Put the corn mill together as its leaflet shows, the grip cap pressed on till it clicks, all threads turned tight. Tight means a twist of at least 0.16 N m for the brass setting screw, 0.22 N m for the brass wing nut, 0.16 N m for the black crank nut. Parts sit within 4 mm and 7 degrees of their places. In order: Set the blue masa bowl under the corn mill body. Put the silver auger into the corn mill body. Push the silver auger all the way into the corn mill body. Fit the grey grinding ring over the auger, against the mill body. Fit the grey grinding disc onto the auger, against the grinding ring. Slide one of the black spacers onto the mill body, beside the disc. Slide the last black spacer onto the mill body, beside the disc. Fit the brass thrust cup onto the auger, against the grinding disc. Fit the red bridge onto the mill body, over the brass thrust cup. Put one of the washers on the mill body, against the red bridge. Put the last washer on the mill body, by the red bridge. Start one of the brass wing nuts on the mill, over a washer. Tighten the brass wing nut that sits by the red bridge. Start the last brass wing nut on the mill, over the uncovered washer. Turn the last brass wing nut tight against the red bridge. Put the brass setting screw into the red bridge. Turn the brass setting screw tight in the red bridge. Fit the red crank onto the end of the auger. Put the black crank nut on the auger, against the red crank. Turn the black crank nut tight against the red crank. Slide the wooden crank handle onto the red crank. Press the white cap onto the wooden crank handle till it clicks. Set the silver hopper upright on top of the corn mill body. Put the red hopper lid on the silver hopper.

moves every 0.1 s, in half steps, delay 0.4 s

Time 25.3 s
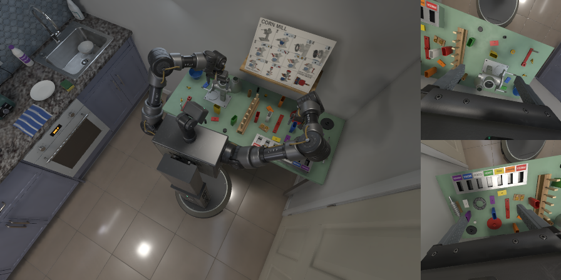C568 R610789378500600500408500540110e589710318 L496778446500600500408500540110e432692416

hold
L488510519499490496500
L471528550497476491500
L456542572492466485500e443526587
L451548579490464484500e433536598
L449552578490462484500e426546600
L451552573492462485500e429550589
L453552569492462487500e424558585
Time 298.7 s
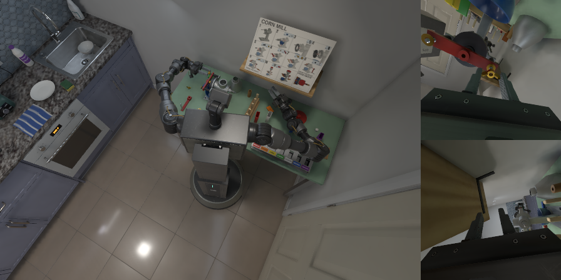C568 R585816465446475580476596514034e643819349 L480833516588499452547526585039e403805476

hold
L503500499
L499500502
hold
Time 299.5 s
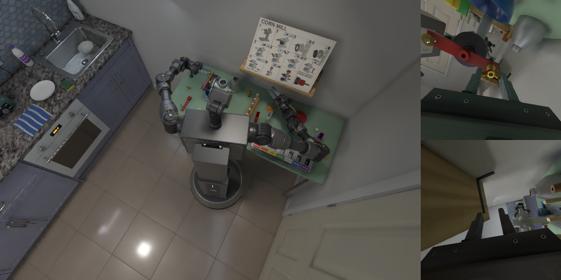C568 R585816465446475580476596514034e643819349 L480833516588499452547526584039e403805476

hold
hold
hold
hold
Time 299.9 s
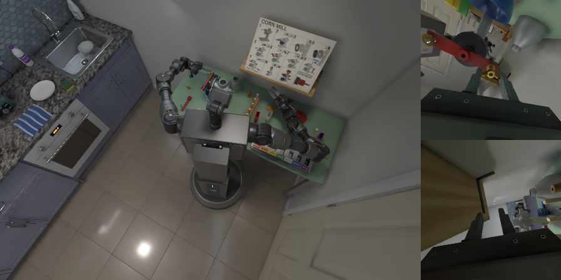C568 R585816465446475580476596514034e643819349 L480833516588499452547526584039e403805476

hold
hold
hold
L503498499
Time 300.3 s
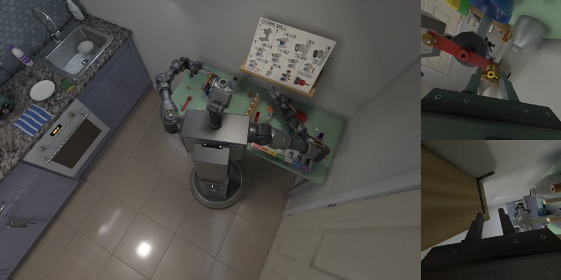C568 R585816465446475580476596514034e643819349 L480833516588499452547526584039e403805476

L505498497
hold
hold
hold
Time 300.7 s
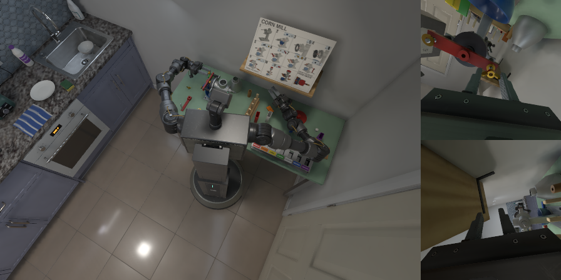C568 R585816465446475580476596514034e643819349 L480833516588499452547526584039e403805476

hold
hold
hold
hold
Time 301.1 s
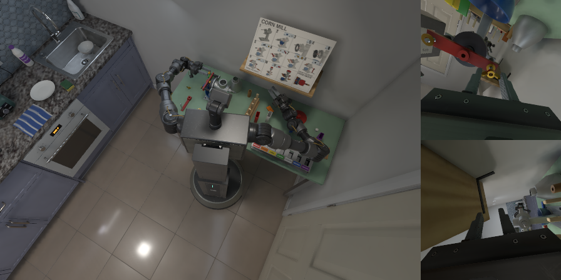C568 R585816465446475580476596514034e643819350 L480833516588499452547526585039e403805476

hold
hold
hold
hold
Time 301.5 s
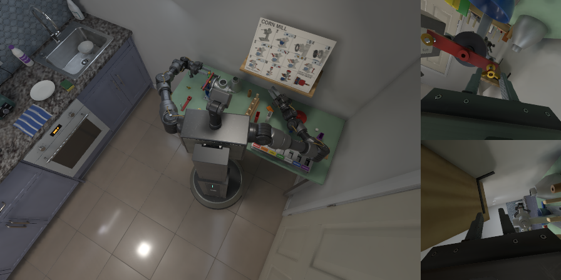C568 R585816465446475580476596514034e643819350 L480833516588499452547526584039e403805476

hold
hold
hold
L504498501
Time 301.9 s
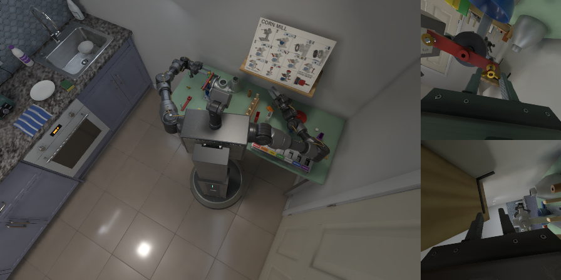C568 R585816465446475580476596514034e643819349 L480833516588499452547526584039e403805476

hold
L504500501
L503504499
L501504496
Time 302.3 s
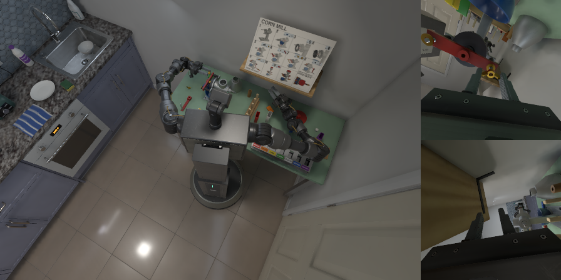C568 R585816465446475580476596514034e643819349 L480833516588499452547526584039e403805476

hold
L500498494
L499496496
L501494496
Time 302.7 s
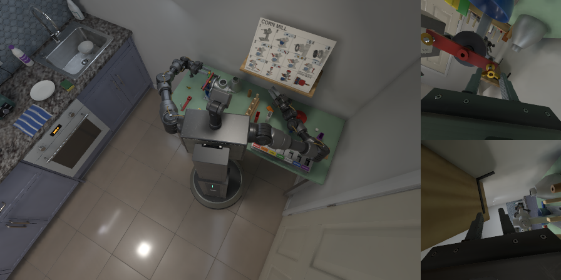C568 R585816465446475580476596514034e643819349 L480833516588499452547526584039e404805476

L502494501
L503494503
hold
L504500501
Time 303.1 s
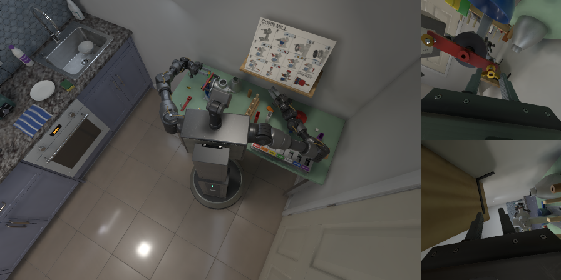C568 R585816465446475580476596514034e643819349 L480833516588499452547526584039e403805476

L504504501
L503504499
hold
L501500496
